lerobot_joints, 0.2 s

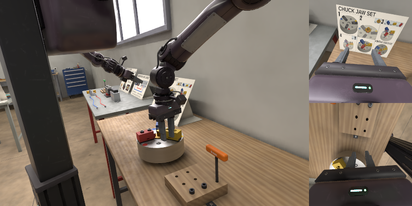R joints 71 48 -124 125 -55 -37 72, 234 -174 943, 0 0 -100, -100 5 0, 28. L joints 87 82 -132 106 11 -14 -95, 540 374 1060, 81 -15 -57, -18 -98 0, 70. Torso joints 935. Base. Camera -198 -628 1232, 63 73 -26, 74 -67 -10
{"right_j1.pos": 71.3, "right_j2.pos": 48.0, "right_j3.pos": -123.8, "right_j4.pos": 125.5, "right_j5.pos": -54.5, "right_j6.pos": -36.6, "right_j7.pos": 72.2, "right_grip.pos": 25, "left_j1.pos": 86.6, "left_j2.pos": 82.1, "left_j3.pos": -131.9, "left_j4.pos": 106.2, "left_j5.pos": 10.9, "left_j6.pos": -14.3, "left_j7.pos": -94.8, "left_grip.pos": 64, "t1.pos": 934.9, "forward.pos": 0.0, "left.pos": 0.0, "turn_left.pos": 0.0}

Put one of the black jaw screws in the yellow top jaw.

{"right_j1.pos": 76.1, "right_j2.pos": 59.0, "right_j3.pos": -131.2, "right_j4.pos": 126.9, "right_j5.pos": -46.7, "right_j6.pos": -35.3, "right_j7.pos": 39.2, "right_grip.pos": 25, "left_j1.pos": 86.5, "left_j2.pos": 82.0, "left_j3.pos": -131.9, "left_j4.pos": 106.1, "left_j5.pos": 11.1, "left_j6.pos": -14.3, "left_j7.pos": -94.8, "left_grip.pos": 64, "t1.pos": 935.6, "forward.pos": 0.1, "left.pos": 0.0, "turn_left.pos": 0.0}
